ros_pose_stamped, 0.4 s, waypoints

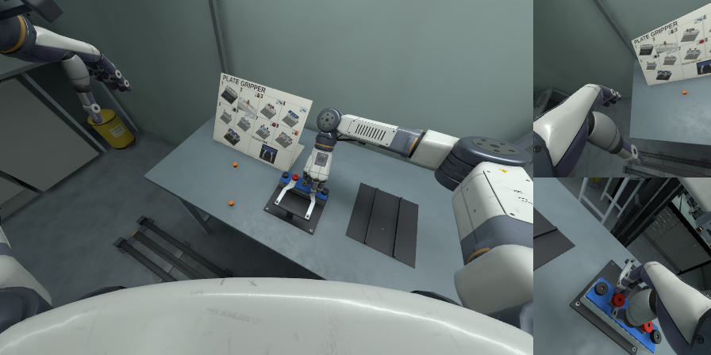R 468 -171 94, 0 0 -100, -95 31 0, 20, tips 15 26 124, 24 62 126, 7 61 126, -10 40 66, -21 39 59. L 472 337 413, 0 0 -100, -100 0 0, 96, tips 15 12 123, 21 -106 124, 4 -106 125, -13 -107 122, -28 -104 102. Camera 122 1 628, 58 1 -82, 1 -100 0
right_pose: {position: {x: 0.4681, y: -0.1709, z: 0.0936}, orientation: {x: -0.587, y: 0.809, z: 0.000, w: 0.001}}
right_gripper: {position: 0.0200}
right_thumb: {thumb_x: 0.0150, thumb_y: 0.0265, thumb_z: 0.1243}
right_index: {index_x: 0.0242, index_y: 0.0616, index_z: 0.1260}
right_middle: {middle_x: 0.0066, middle_y: 0.0614, middle_z: 0.1261}
right_ring: {ring_x: -0.0101, ring_y: 0.0399, ring_z: 0.0660}
right_little: {little_x: -0.0214, little_y: 0.0390, little_z: 0.0592}
left_pose: {position: {x: 0.4722, y: 0.3368, z: 0.4128}, orientation: {x: 0.708, y: -0.707, z: 0.000, w: 0.000}}
left_gripper: {position: 0.0960}
left_thumb: {thumb_x: 0.0150, thumb_y: 0.0120, thumb_z: 0.1231}
left_index: {index_x: 0.0211, index_y: -0.1057, index_z: 0.1242}
left_middle: {middle_x: 0.0040, middle_y: -0.1062, middle_z: 0.1253}
left_ring: {ring_x: -0.0126, ring_y: -0.1069, ring_z: 0.1215}
left_little: {little_x: -0.0281, little_y: -0.1044, little_z: 0.1022}

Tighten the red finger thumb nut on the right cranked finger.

right_pose: {position: {x: 0.4682, y: -0.1710, z: 0.0936}, orientation: {x: -0.562, y: 0.827, z: 0.000, w: 0.001}}
right_gripper: {position: 0.0022}
right_thumb: {thumb_x: 0.0161, thumb_y: 0.0440, thumb_z: 0.1197}
right_index: {index_x: 0.0230, index_y: 0.0554, index_z: 0.1229}
right_middle: {middle_x: 0.0056, middle_y: 0.0555, middle_z: 0.1220}
right_ring: {ring_x: -0.0101, ring_y: 0.0399, ring_z: 0.0630}
right_little: {little_x: -0.0204, little_y: 0.0390, little_z: 0.0562}
left_pose: {position: {x: 0.4723, y: 0.3366, z: 0.4128}, orientation: {x: 0.708, y: -0.706, z: 0.000, w: 0.000}}
